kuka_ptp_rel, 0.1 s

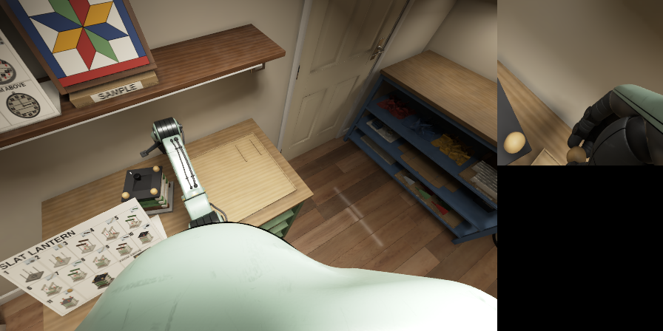R joints -8 26 90 6 -79 -10, 723 129 220, 0 -1 -100, 95 32 0, 16, tips 20 38 148, 31 72 150, 8 72 150, -14 51 68. Torso joints 818. Base. Camera 97 -23 936, 52 -18 -83, -33 -95 0

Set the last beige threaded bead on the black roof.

PTP_REL {A1 -1.77, A2 0.65, A3 -1.24, A4 1.07, A5 0.37, A6 -1.72}
GRIP(0.9)
